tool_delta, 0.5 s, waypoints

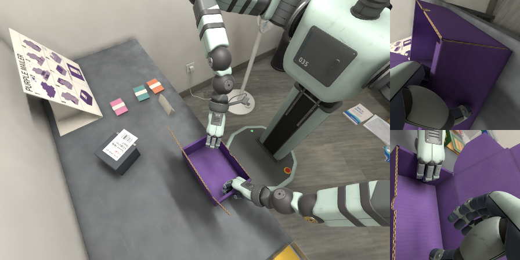R 76 598 309, -3 100 -6, -19 -7 -98, 40, tips 13 13 104, 18 66 105, 3 66 105, -10 66 102. L 135 698 142, -38 90 -20, 54 4 -84, 5, tips 13 -32 103, 17 -49 105, 3 -50 104, -11 -51 102. Base. Camera 1510, 0 86 50, 100 0 0

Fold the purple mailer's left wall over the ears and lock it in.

R494489493497502499499t500501500i500500500m500500500r500500500 L496498503500500500495t501488495i500506498m500504499r500501500 B500500500
